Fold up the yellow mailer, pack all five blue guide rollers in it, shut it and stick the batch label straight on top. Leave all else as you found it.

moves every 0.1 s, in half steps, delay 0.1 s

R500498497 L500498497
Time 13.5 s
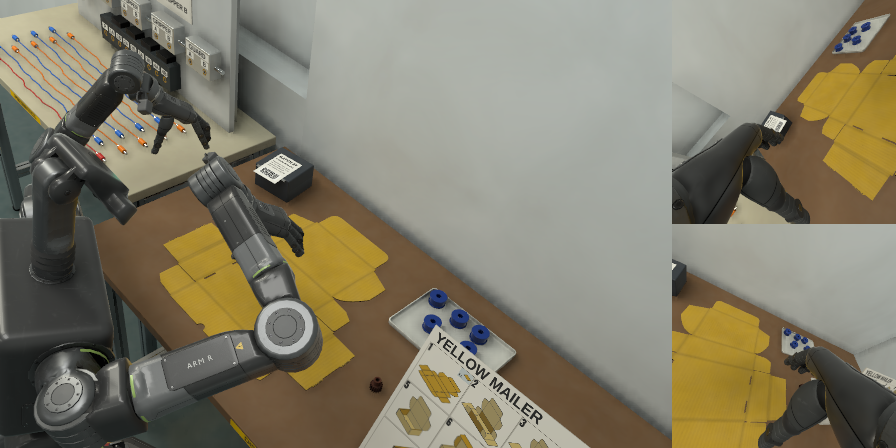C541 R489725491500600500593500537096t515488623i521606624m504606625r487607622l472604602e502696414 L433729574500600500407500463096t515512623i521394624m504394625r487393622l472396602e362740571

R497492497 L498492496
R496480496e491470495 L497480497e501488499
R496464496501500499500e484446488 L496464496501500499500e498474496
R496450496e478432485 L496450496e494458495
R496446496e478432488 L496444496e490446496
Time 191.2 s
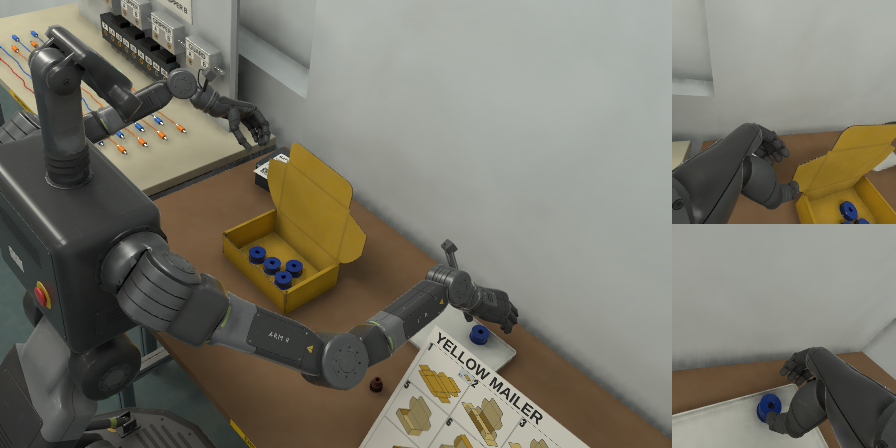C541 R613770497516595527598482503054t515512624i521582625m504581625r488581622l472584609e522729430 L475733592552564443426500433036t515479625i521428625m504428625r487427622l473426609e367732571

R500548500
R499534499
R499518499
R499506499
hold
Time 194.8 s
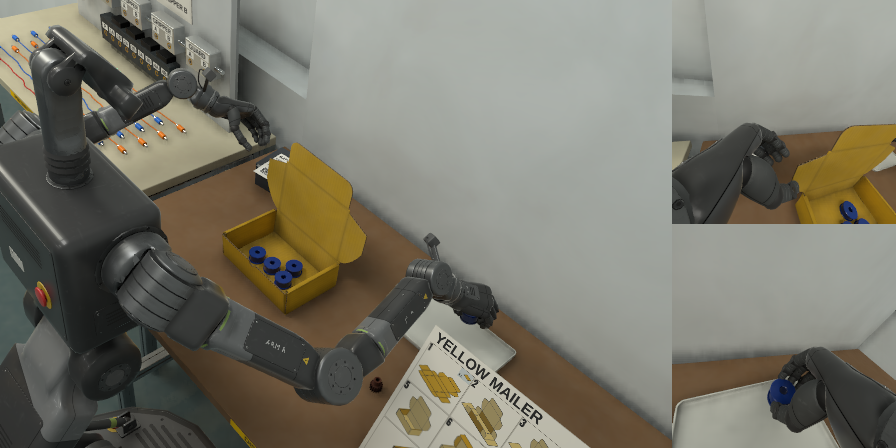C541 R599765499517595526598482502029t515526624i522572625m503570625r488566622l472567609e519733422 L476733592552564443426500433036t515479625i521428625m504428625r487427622l473426609e366732571

R350472519501504501500e474530475
R351474517500504500500t503522493i499484496e474530490
R351474523499504501500t503523493i499483496e472532513
R352474537500506503500m500493498e471532544
R355476548500510503500e470532570
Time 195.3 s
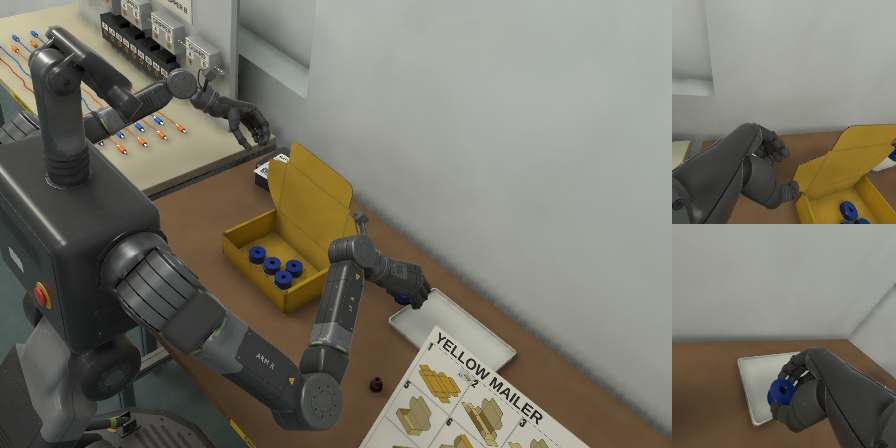C541 R561758503518595526598482498029t515526624i522572625m504570625r488566622l472567609e512742417 L476733592552564443426500433036t515479625i521428625m504428625r487427622l473426609e367732571

R355478555499512501500t503522493e466530590
R361482566499510501500e461524604
R374492581499508501500e454516615
R385504599t503521494i499484496m501494498e448508619
R395512610500504500500
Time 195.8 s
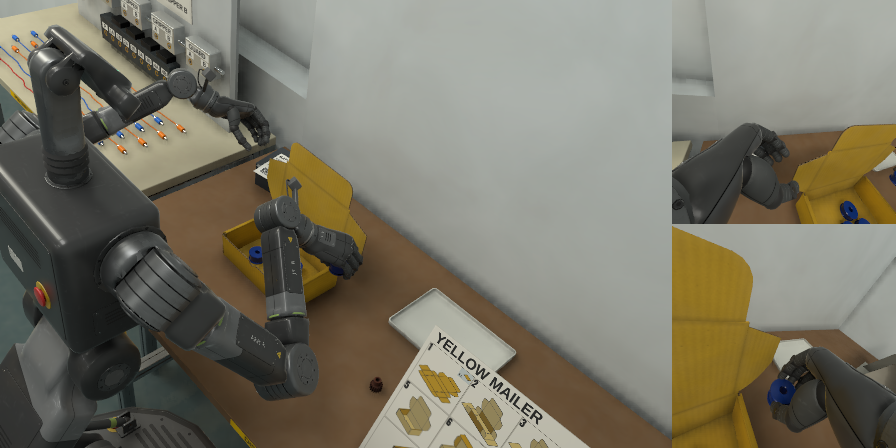C541 R525754518520595524598482490029t515526624i522572626m504570625r488566622l472567609e502749439 L475733592552564443426500433036t515479625i521428625m504428625r487427622l473426609e367732571

R401516615
R402516613501502501500t502520494m500494498e434480610
R408522606e455464596
R423534590e472456580
R446554561500500500500t502519495i498485496e489464554
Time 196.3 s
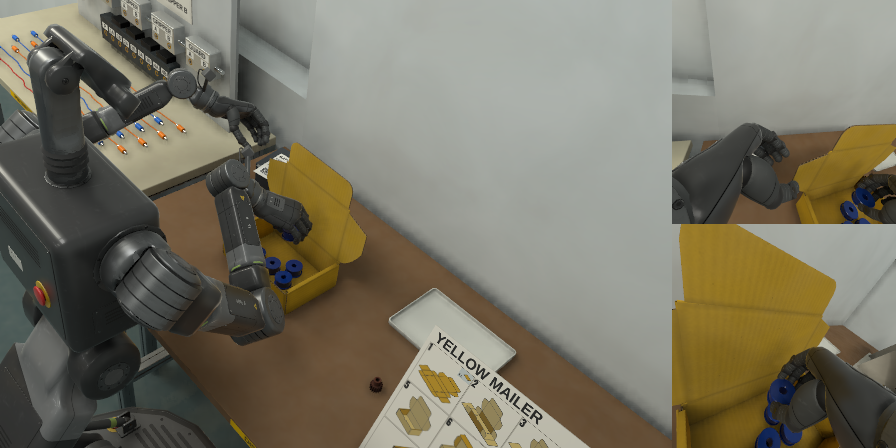C541 R498759546520595523598482487029t515526624i522572626m504570625r488566622l472567609e486745467 L475733592552564443426500433036t515479625i521428625m504428625r487427622l473426609e367732571

R476578527e508480521
R496588504e516492500
R504576496e515494495
R501550496e510494498
R500530497501500501500t502521494i499484496e506494502
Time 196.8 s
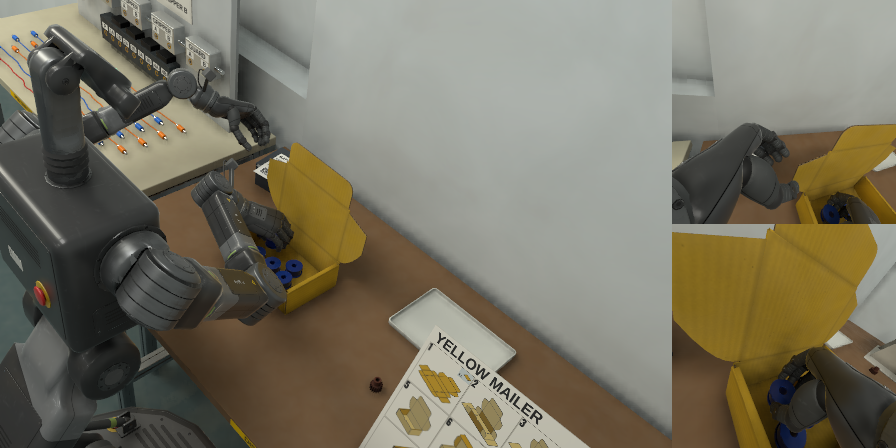C541 R491778555521595523597482487030t515526624i521572625m504569625r488566622l472567609e486740474 L476733592552564443426500433036t515479625i521428625m504428625r487427622l473426609e367732571

R500516497e503496503
R501506496
hold
hold
hold
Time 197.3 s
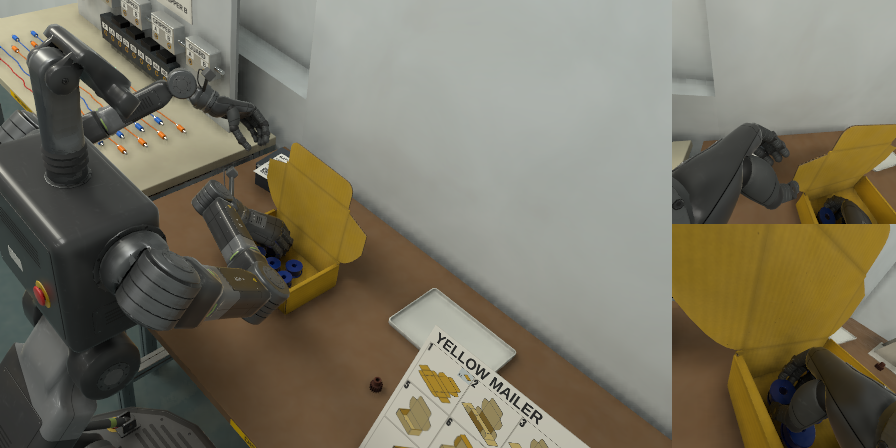C541 R491782555520595524598482487030t515526624i521572625m504569625r488566622l474567609e487739474 L475733592552564443426500433036t515479625i521428625m504428625r487427622l473426609e367732571

hold
hold
Rt502516496i500488497m500496499 Lt500497500i500502500m500503500r500503500l499503500
Rt500505499i500496499m500499500 Lt500495499m500501500
Rt500499500i500501500m500501500r500501500l500501500e505492507 Lt501488497i500505499m500503499l500502500
Rt500499500m500501500r500502500l500502500 Lt500498500i500501500m500501500
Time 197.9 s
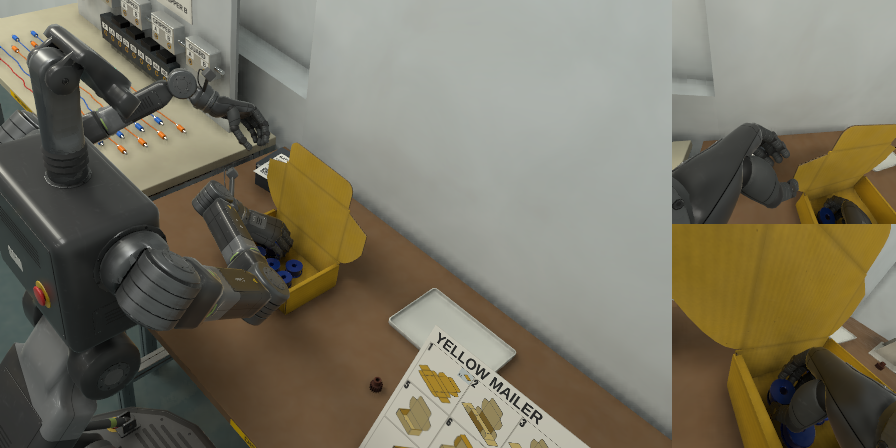C541 R491782555520595524598483487031t515525624i521573625m503570625r488566622l473567609e487739474 L475733592552564443426500433031t515475624i521430625m504429625r487430622l472428609e367732571

Rt500498500i500501500m500502500r500503500l500503500 Lt501494499i500503499m500503499
R499496499t500498500i500502500m500502500r500503500l500503500 Lt500505501i500499500m500500501
Rt500493500i500506500m500506500r500507500l500507500 Lt500504501i500499501
Rt500489500i500509500m500509500r500512500l500514500 Lm500499500
Rt500491500i500506500r500511500
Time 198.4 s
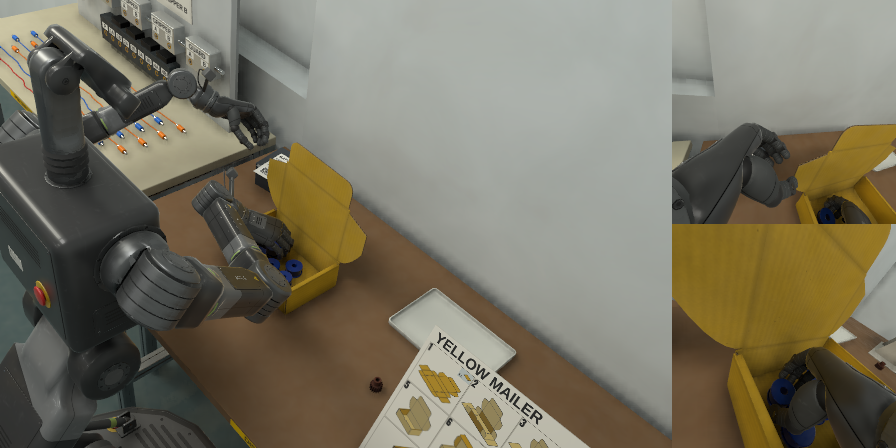C541 R491782555520595524598483487042t515520624i521577626m503575625r488572622l473574609e488738474 L475733592552564443426500433029t515474624i521431625m504431626r487430622l473428609e367732571

Ri500502500m501504500l500507500
hold
hold
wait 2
R500494497e507488507
R500484497e518478510
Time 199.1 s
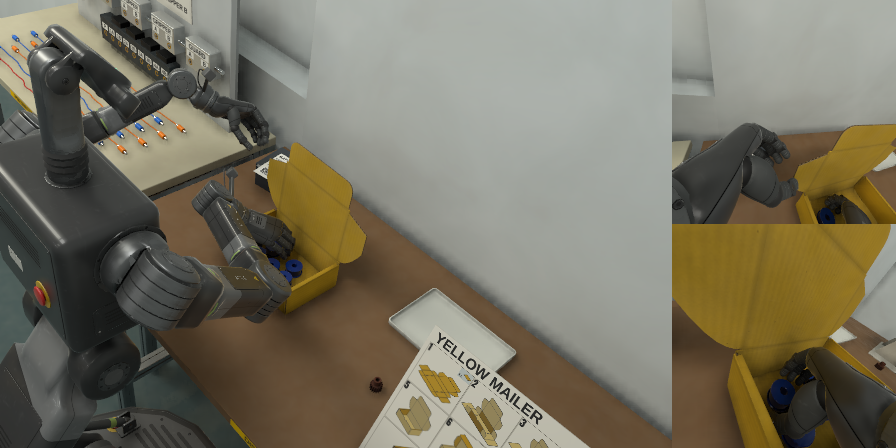C541 R491782555520595524598483487054t515512624i521581626m504581625r488581622l473584609e488738474 L475733592552564443426500433030t515476624i520431626m504431625r487430622l473428609e367732571

R503470497e523470513
R500450497e528458517
R504430493501498501500e542444513
R528424466509490508500e580450470
R556428434516480515500e612466413
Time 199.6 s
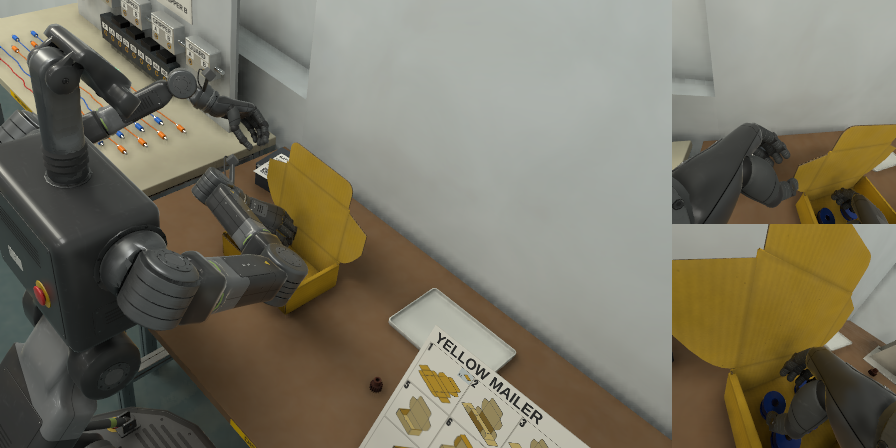C541 R492770554519595525598483488054t515512624i521581626m504581625r488581622l473584609e495729477 L475733592552564443426500433030t515476624i520431626m504431625r487430622l473428609e367732571

R570428415522474517500e616476373
R574428411524470518500e603474351
R578438412522468517500e581476337
R585450410519466514500e562476322
R588458410518466513500e542464318
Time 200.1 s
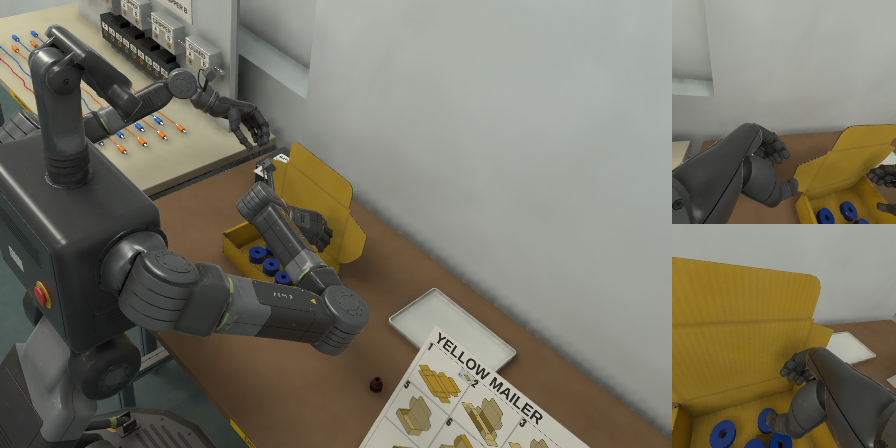C541 R510754534496590544599499511054t515512624i521581626m504581625r488581622l473584609e523721445 L476733592552564443426500433030t515476624i520431626m504431625r487430622l473428609e367732571

R592458408518466513500e523448317
R591456410519466514500e504436327
R588458413519466514500e490432346
R579462450521466516500e487446403
R573464493522464517500e495470463
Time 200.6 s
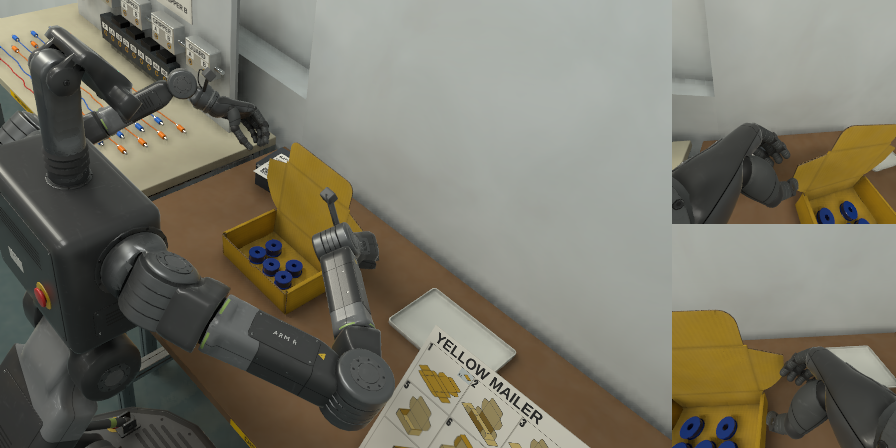C541 R533743513470580552591507542054t515512624i521581626m504581625r488581622l473584609e529708401 L475733592552564443426500433030t515476624i520431626m504431625r487430622l473428609e367732571

R565470526524462516500e503502511 L511512494497500503500
R558480543524464516500e508524542 L530534481493500507500
R527502548518474513500e507532552 L542542468492500509500
R486526546510488506500e504528544 L542542468493500507500
R464538538 L532536470496500504500
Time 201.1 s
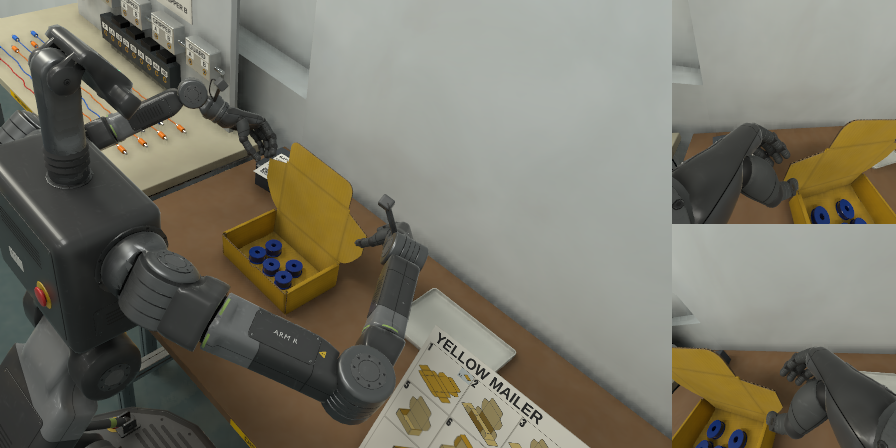C541 R544739522445564553574509567054t515512624i521581626m504581625r488581622l473584609e529708403 L482740588549564440426494433030t515476624i520431626m504431625r487430622l473428609e371734570

R463534529 L521526470
R477522517 L510516480
R488508508
L501500499
hold
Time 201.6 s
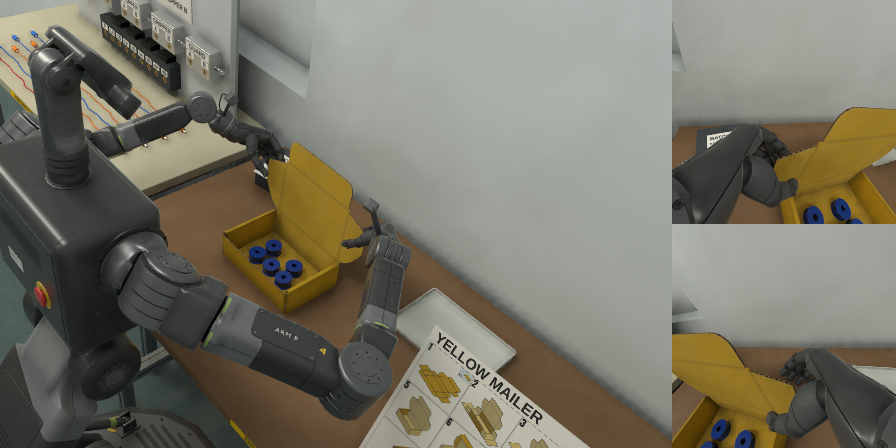C541 R538745527444564553574508567054t515512624i521581626m504581625r488581622l473584609e529712408 L486745583548564440426492433030t515476624i520431626m504431625r487430622l473428609e375737568

hold
Re497512503
Re489532506
Re482548508
Re478554513
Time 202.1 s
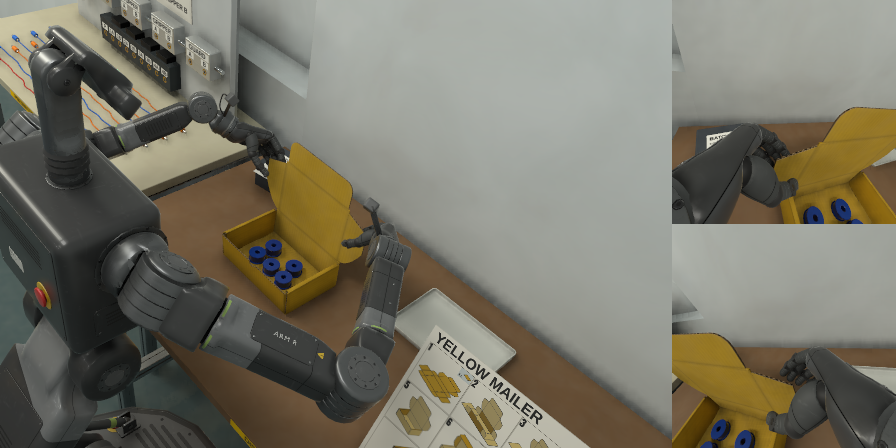C541 R538745527445564553574508567054t515512624i521581626m504581625r488581622l473584609e528715408 L487745583548564440426492433030t515476624i520431626m504431625r487430622l473428609e375737568

Re475556516
Re473556519
Re472556523
Re469556529
Re465554533
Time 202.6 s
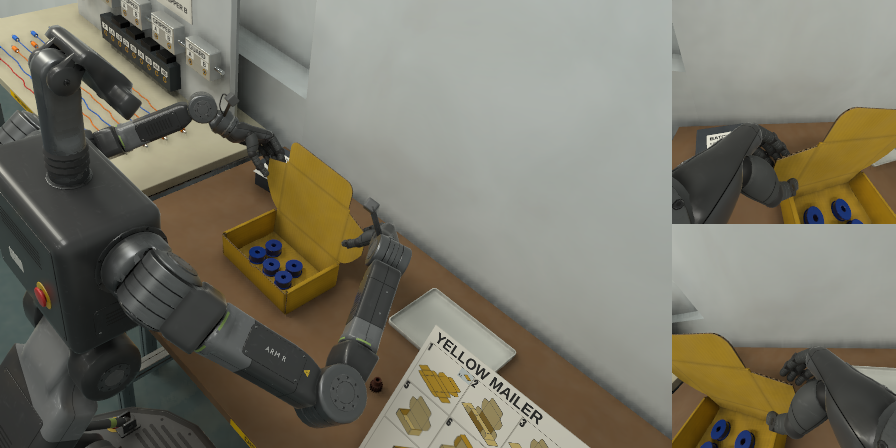C541 R538745527444564553574508567054t515512624i521581626m504581625r488581622l473584609e521730412 L487745583548564440426492433030t515476624i520431626m504431625r487430622l473428609e375737568

Re464552538
Re461550543
Re459548549
Re458544553
Re468530542
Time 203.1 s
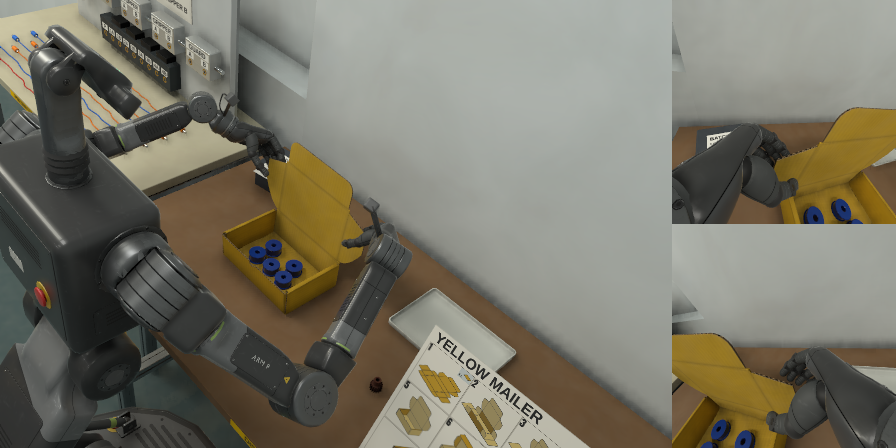C541 R538745527444564553574508567054t515512624i521581626m504581625r488581622l473584609e511743421 L487745583548564440426492433030t515476624i520431626m504431625r487430622l473428609e375737568

hold
L499496499
hold
hold
Rt500503501i500498500m500498500r500498500l500499500 Lt500498500i501503500m500501501r500502500l500502500
Rt500506501i500495500m500495500r500495500l500496500 Lt500494500i501507500m500504501r500505500l500505500
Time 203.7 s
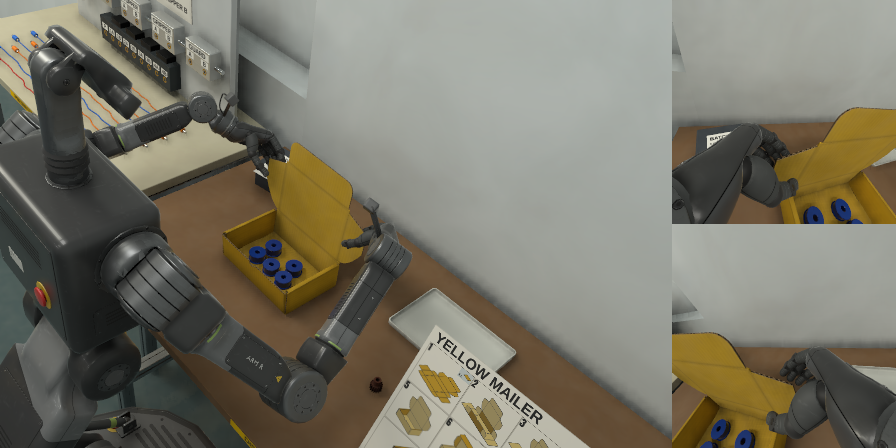C541 R538745527445564553574508567054t515512624i521581626m504581625r488581622l473584609e507747426 L487745583548564440426492433030t515476624i521431626m504431625r487430622l473428609e375737568

Lm500505500r500505500
Rt500505500i500495500m500495500r500495500l500496500 Lt500495500i500507500m500506500r500505500l500505500
Rt500504500i500494500m500495500r500495500l500496500 Lt500496500i500507500m500506500r500505500l500505500
Rt500505500i500494500m500495500r500494500l500496500 Lt500496500i500507500m500506500r500505500l500505500
Rt500505500i500494500m500495500r500494500l500496500 Lt500495500i500507500m500506500r500505500l500504500
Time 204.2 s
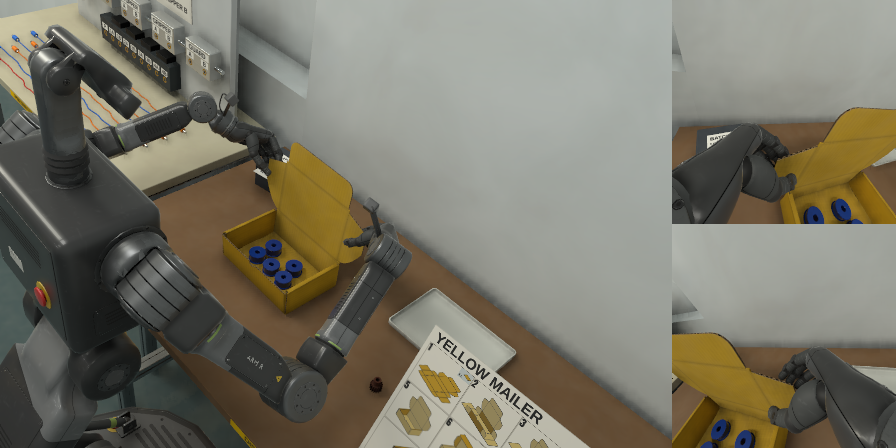C541 R538745527445564553574508567038t515520625i521573626m504573625r488574622l473578609e507747426 L487745583548564440426492433013t515468625i521441626m504438626r487438622l473436609e375737568

Rt500505500i500494500m500495500r500494500l500496500 Lt500495500i499502499m500506499r500505500l500504500
Rt500505500i500494500m500495500r500494500l500496500 Lt500495500m500506500r500505500l500504500
Rt500506500i500494500m500495500r500494500l500496500 Lt500495500i500499499m500506500r500505500l500504500
Rt500506500i500494500m500495500r500494500l500496500 Lt500495500m500503500r500505500l500504500
Rt500506500i500494500m500495500r500494500l500495500 Lt500497499i500501500m500502499r500505500l500505500
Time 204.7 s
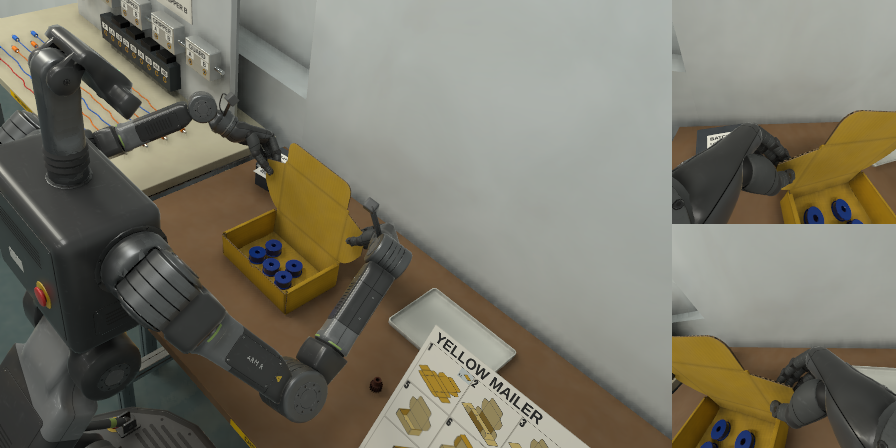C541 R538745527445564553574508567021t515528625i521564626m504565625r488564622l473571609e507747426 L487745583548564440426492433002t515462625i521444625m504446626r487446622l473442609e375737568

Rt500506500i500494500m500495500r500494500l500495500 Lt501483493i499509497m500505497r500505500l500506500
Rt500506500i500493500m500495500r500494500l500495500 Lt503470485i499515494m501509495r501505498
Rt500506500i500493500m500495500r500494499l500495500 Lt505464480i499518492m501511494r501507497
Rt500506499i500493499m500495500r500494499l500495500 Lt504466481
Rt499506499i500499499m500495500r500495500l500495500 Li499518491m501512494l500501500
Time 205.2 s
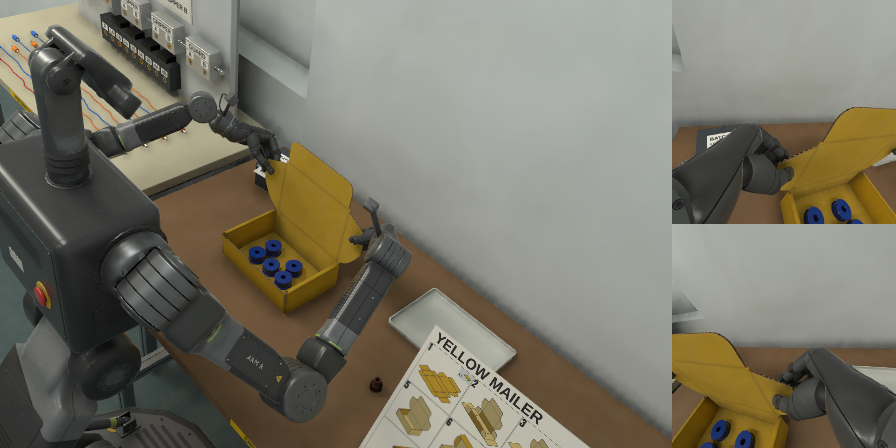C541 R538745527445564553574508567004t516537625i521555626m504558626r488555622l473564609e507747426 L487745583548564440426492433000t515459624i519446625m504447625r487449622l473449609e375737568

R494498495500508500500m500495500l500495500 L496498496501492501500
R491498492499518499500t500503499i500496499m500499500r500497500l500494500 L493496493501482501500m500511494
R482498487497538497500t502517494i499487496m500497498r500496498l500490500 L486496485503462503500t503466481i497517492
R475498486496558496500t504530485i498481492m500493495r501494497e446542492 L483498477503442503500
R467498486496570496500t505536480i498479490m500491495r501493497e427550513 L483496468504430504500
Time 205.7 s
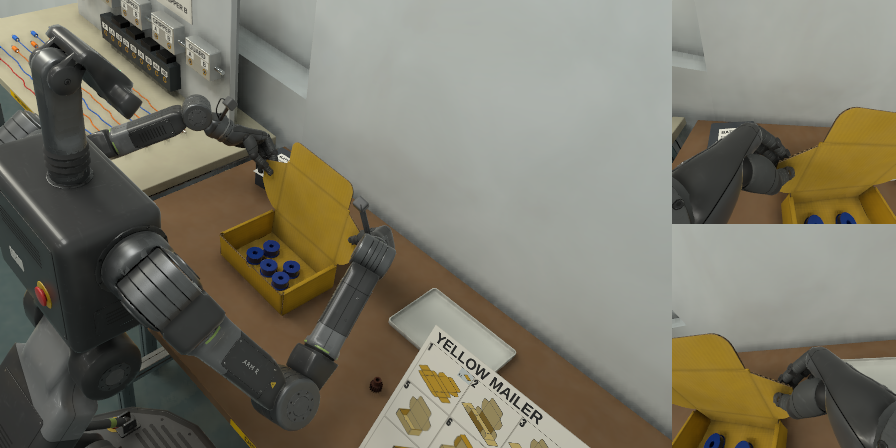C541 R537745526457565562585508551000t515539625i522553626m504553625r487552622l472553610e504750423 L485745582557566451440493420000t516459624i521447625m503448625r487449622l473449609e372738566

R461498490496576496500m500492496 L482498466503424505500
R459496495497574497500i496479490r501492496l500499500 L489498464502426504500i501518491r502507497
R459498501496568499500r502491496e446524551 L495500461503430503500
R459500509496562499500e481504545 L502500459503436503500
R460500515496556499500i497478489r502492496e502492549 L509500457502442504500
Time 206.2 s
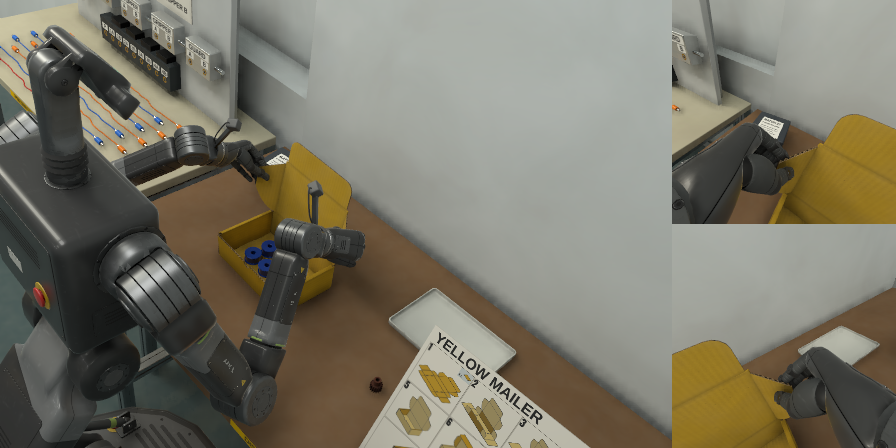C541 R529744524503569573599505491000t515541624i522553626m503553625r487552622l473549609e485760431 L483744574573568497499496400000t516459624i520447625m502448625r487449622l473449609e378751553

R463500521499548499500e503488556 L516500461500452503500
R467500525499540499500i497477488r501494497e494490561 L521502465500460503500t502466481m502509495r501505498
R473500527497526500500i497476488r500496498e486492555 L520502472500472503500
R479500524497514500500e487494539 L518500476499486501500
R486502519 L516502482499496501500
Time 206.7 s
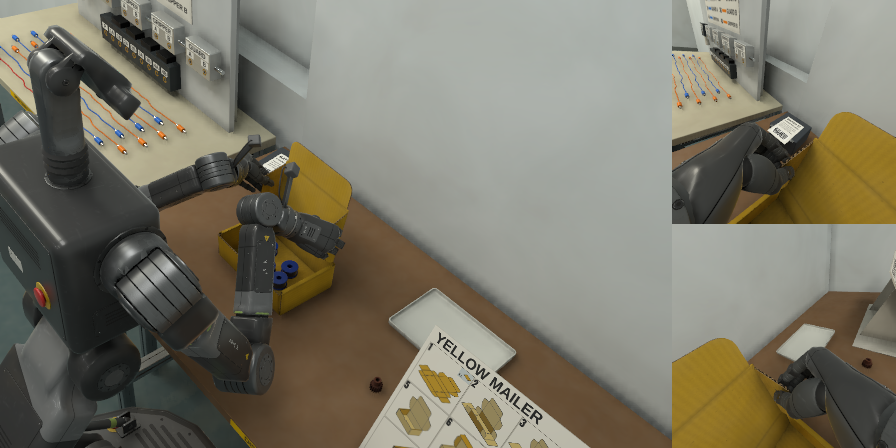C541 R523744527531569565589503455000t516541624i521555627m503552624r488548620l473549609e484758444 L485744568568569525536498407000t517458624i519445625m502448624r488452621l473449609e397755541

L513502485t501468482i500522490
R491502510500496503500t502533482r500499500
hold
hold
R496502504500490503500t501529485i498478490m501494497 L505502494496510499500t499472486i500519492m502509496r500502499
